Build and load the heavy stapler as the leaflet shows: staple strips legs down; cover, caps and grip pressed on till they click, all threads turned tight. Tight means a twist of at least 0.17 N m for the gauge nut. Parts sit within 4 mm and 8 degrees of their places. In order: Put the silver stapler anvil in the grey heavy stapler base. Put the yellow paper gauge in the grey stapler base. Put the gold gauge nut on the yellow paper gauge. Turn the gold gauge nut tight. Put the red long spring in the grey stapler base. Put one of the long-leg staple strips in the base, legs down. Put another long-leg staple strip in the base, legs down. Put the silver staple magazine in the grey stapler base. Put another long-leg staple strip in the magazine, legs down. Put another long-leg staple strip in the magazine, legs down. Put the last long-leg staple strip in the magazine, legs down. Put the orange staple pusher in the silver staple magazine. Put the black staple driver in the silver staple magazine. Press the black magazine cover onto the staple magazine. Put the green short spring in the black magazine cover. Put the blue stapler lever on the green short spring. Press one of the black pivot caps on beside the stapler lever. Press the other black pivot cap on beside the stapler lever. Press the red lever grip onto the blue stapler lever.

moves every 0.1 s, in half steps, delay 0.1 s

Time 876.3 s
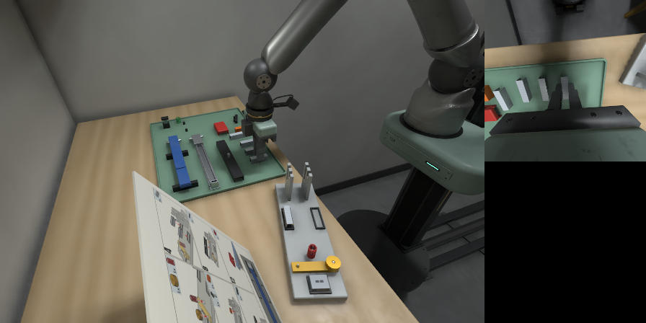C538 R509613398500600500532500405012e575493408

R500472500500498500500
R502446499501488502500
R502422496500476500500
R506398490500466500500
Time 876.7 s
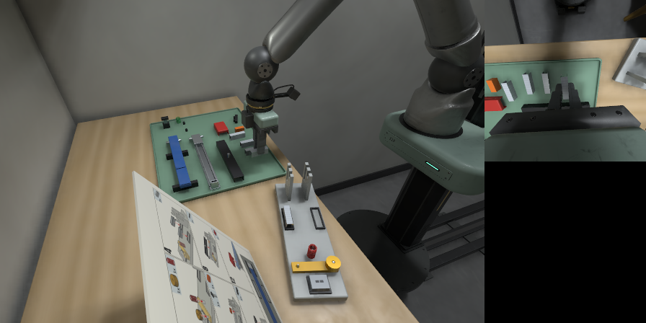C538 R509604398499600500539500408012e578490409

R509388479500460500500
R523400452502458499500
R537424428502458499500
R546458407500458500500
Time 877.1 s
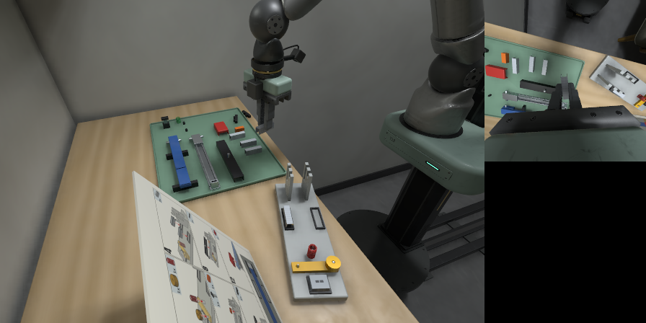C538 R513582390500600500564501423012e589482411

R554486396499460498500
R555502390499460498500
R557502389500458500500
R555506390500458500500
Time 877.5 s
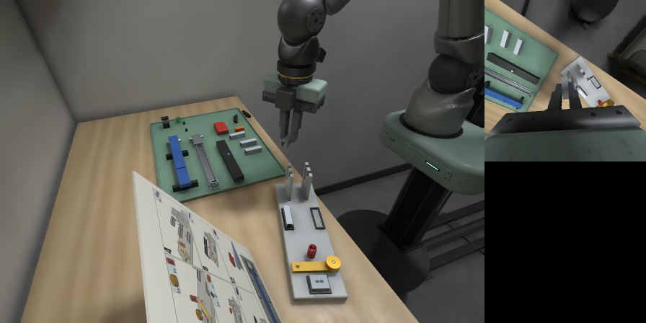C538 R525579367500600500585500447012e595479406

R553518394500458500500
R543552414500458500500
R532586436500460500500
R519600461499462498500
